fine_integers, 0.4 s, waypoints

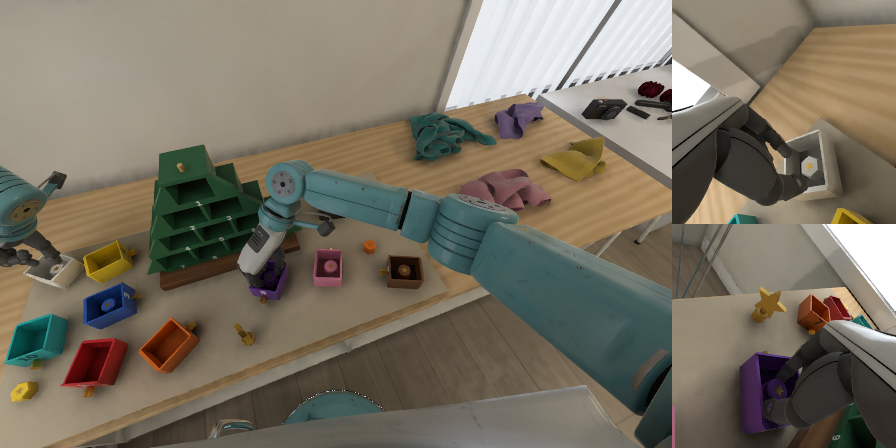R 408 103 803, -1 0 -100, -58 81 0, 13, tips 15 26 125, 15 65 126, 7 44 71. L 477 548 839, 0 3 -100, 4 -100 -3, 13, tips 15 -27 124, 16 -67 125, 6 -43 75. Base. Camera 157 -8 1313, 58 -7 -81, -12 -99 0
40772,10298,80319,9589,-29847,13,1292,1469,2626,12498,1522,6480,12578,671,4357,7120,47749,54794,83884,-31131,-654,6,1328,1506,-2698,12449,1563,-6719,12501,648,-4333,7459,0,0,0

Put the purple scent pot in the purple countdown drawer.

40756,10293,81161,9590,-29855,12,1790,1460,2280,12498,1528,6900,12551,663,4372,7067,44030,46001,85347,-30201,7781,-159,2888,1508,-1675,12444,1536,-7734,12507,568,-4322,7407,-3,2,0
